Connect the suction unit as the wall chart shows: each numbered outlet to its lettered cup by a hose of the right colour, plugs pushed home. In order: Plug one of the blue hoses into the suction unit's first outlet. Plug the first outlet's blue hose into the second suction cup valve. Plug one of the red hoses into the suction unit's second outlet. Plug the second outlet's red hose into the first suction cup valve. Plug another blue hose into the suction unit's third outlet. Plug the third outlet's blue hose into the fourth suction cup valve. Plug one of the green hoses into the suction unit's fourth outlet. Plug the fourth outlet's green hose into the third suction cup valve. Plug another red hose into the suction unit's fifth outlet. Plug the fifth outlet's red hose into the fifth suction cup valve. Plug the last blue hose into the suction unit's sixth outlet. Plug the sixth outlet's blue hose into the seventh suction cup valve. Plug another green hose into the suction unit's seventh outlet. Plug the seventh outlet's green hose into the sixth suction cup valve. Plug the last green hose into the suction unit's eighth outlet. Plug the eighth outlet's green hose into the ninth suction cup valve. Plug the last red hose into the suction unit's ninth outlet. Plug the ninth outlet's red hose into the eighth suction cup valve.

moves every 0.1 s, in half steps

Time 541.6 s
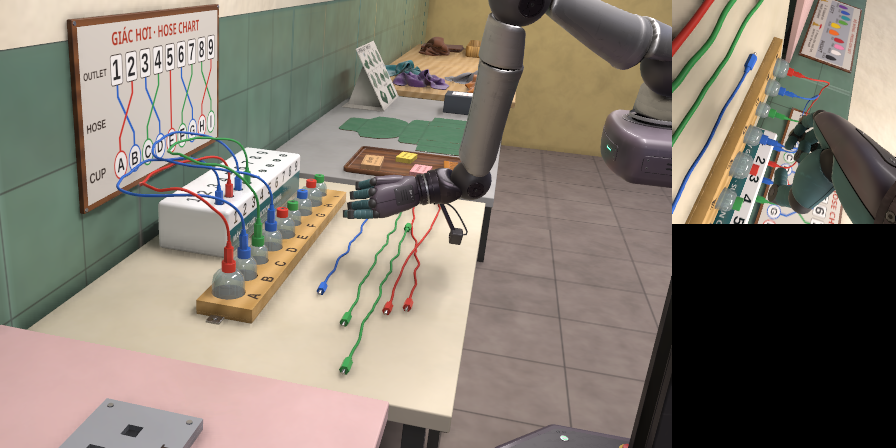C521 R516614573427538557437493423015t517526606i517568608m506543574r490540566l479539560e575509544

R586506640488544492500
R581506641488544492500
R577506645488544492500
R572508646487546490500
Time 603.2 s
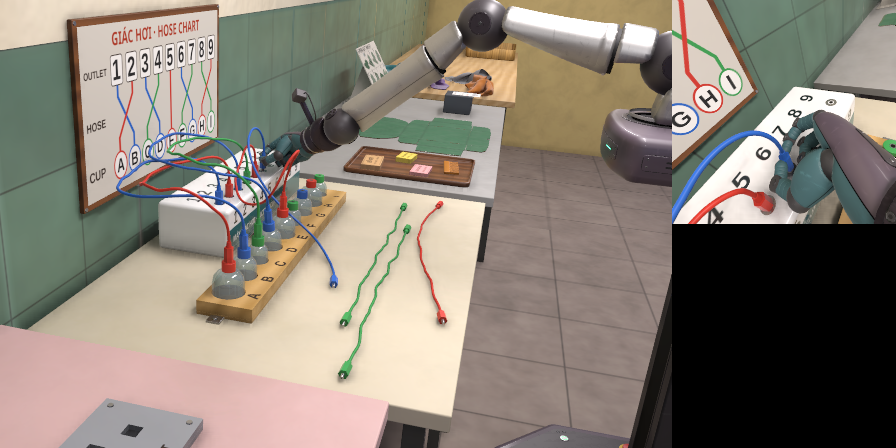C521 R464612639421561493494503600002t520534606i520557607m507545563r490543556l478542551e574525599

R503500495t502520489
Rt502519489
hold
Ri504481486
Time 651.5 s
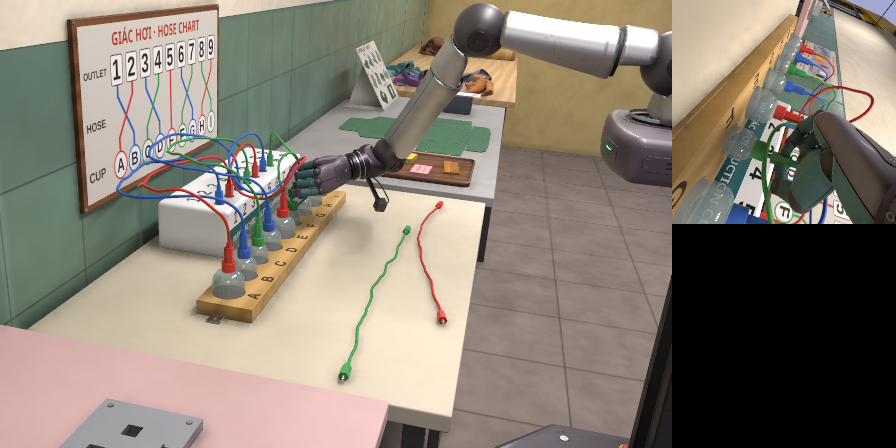C521 R482616606407531521475493403003t518532608i519555609m506546562r490543556l478542551e570527586

R503512500494500502500t502520487i504480487
R504516502t503522486i505479485
R504518502496500501500t503523485i505478484
R503520503
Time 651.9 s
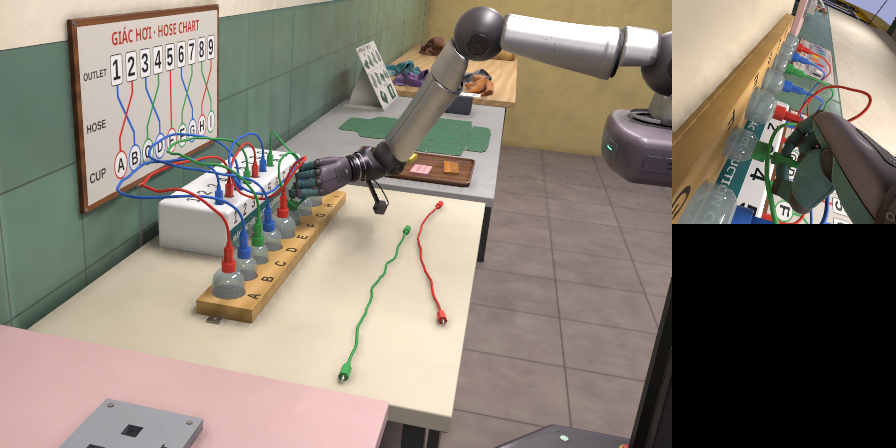C521 R483617606407530520476490404003t516533608i519555609m506546562r490543556l478542551e570529587

R501522502
R501498502500500500500
hold
hold
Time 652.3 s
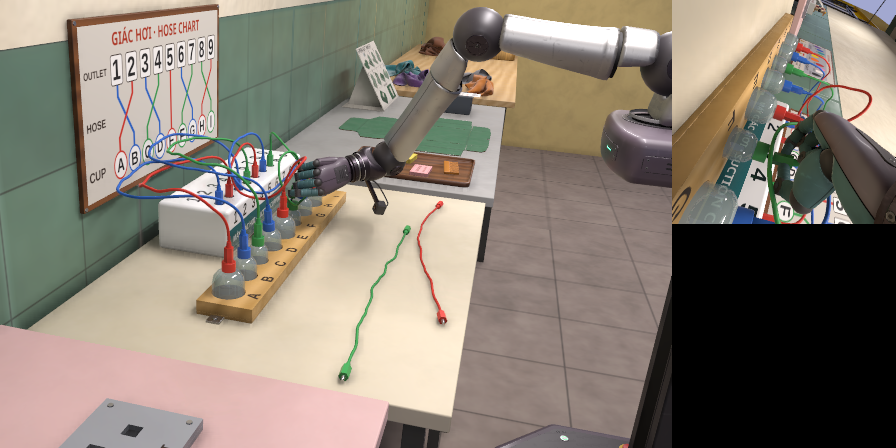C521 R482617606407530520476489404002t515534607i519555609m506546562r490543556l478542551e570529588

hold
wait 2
R503500500
hold
R503496500499500498500
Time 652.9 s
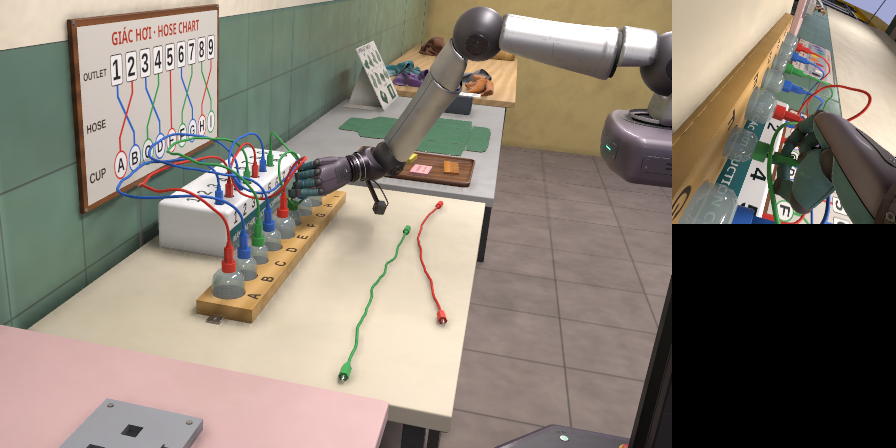C521 R482617607407530520476489404002t516533607i519555609m506546562r490543556l478542551e570529588

R503492500
R503490500499502496500
R502488499498504491500t504518489i504481487l500501499
R500492497494506484500t503513492i503485491m500500499r500501499
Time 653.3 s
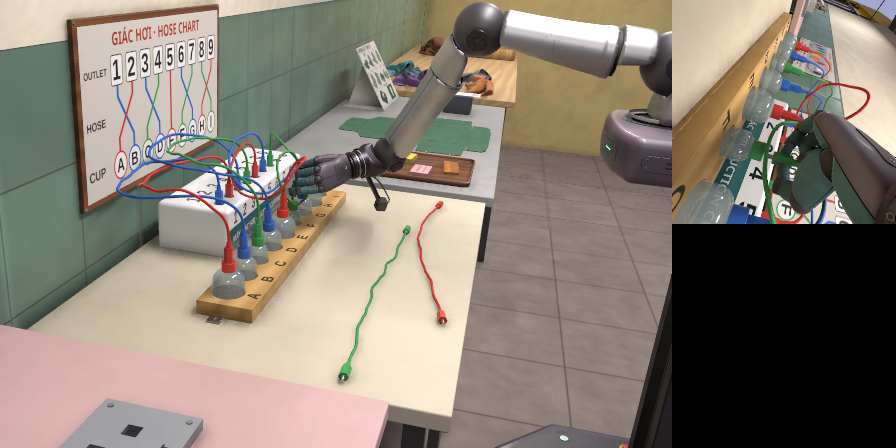C521 R483616606408534521474489404002t516533607i519555609m506546562r490543556l478542551e570527587

R499496496493508480500t503511494i503487493
R499500496493508482500
R500506497
R502508499499502496500
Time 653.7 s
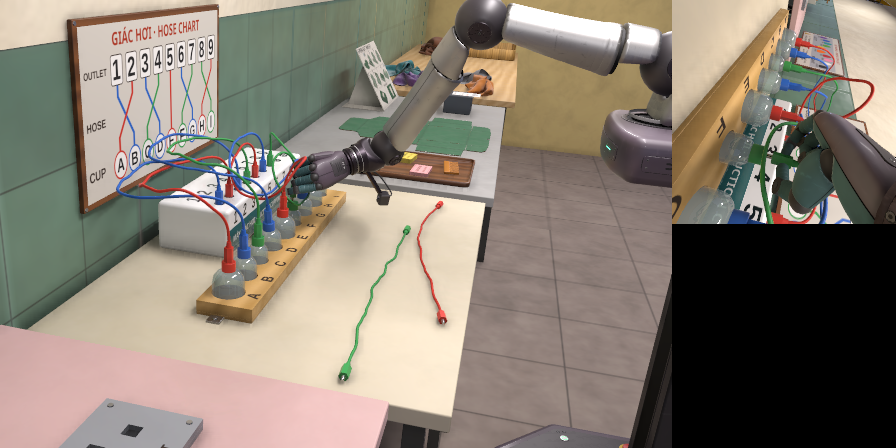C521 R482616606413543523470488405003t516533608i518555609m506546562r490544555l478542550e570523585

R503508500
R503506500
R503506500t502512493i503486492m500499501r500499501l500499501
R500508500t503515491i504484490
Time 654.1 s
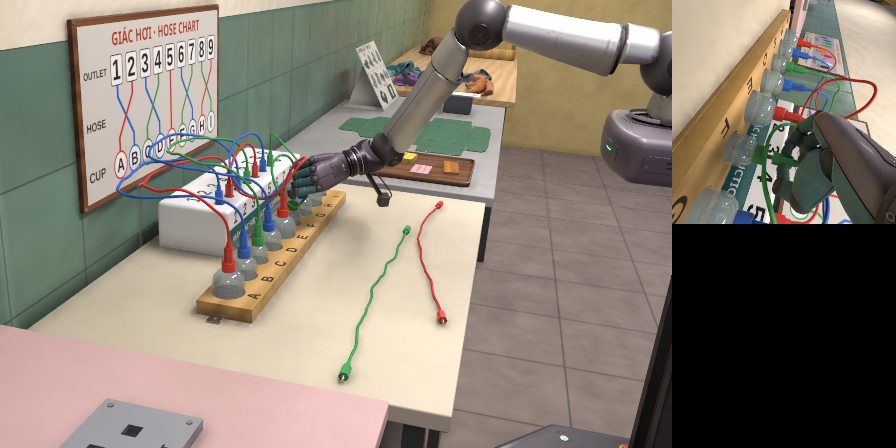C521 R482618606413543523470488405002t516533608i518555609m506545562r490543555l478542550e570524585

R502508499t504517490i504482488
R503498500t504520488i504480486
Rt505520487i505479485
hold
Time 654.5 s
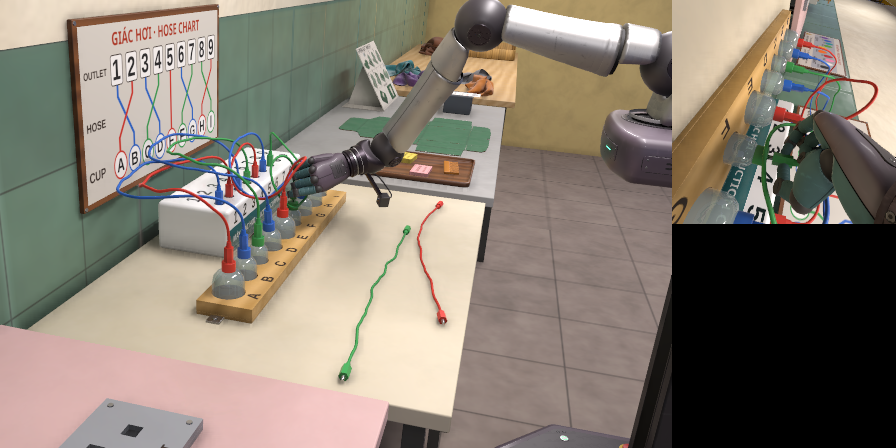C521 R482618606413543523470488405002t515533607i519555609m506545562r490543556l478542551e570524585

hold
hold
hold
Rt504519488i504480486
R501502502497500500500t504515491i504484490m500501498r499501498l500501499
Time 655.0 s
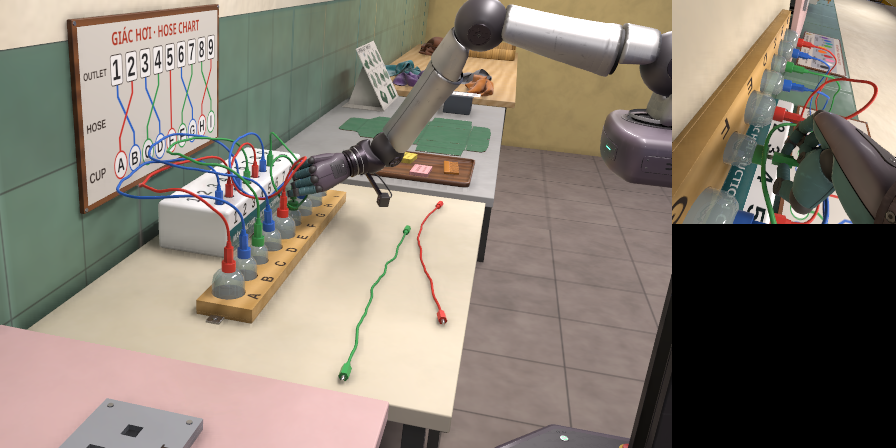C521 R482618606413543523470488405002t515533607i519555609m506545562r490543556l478542551e570524585

R501504502493500498500t503511494i502487493m500501499
R501508502493500498500i503486492r500501499
R503510503493500498500t504514492i503484490m500500501r500500501l501500500
R503512503494500500500t504516490i503482488
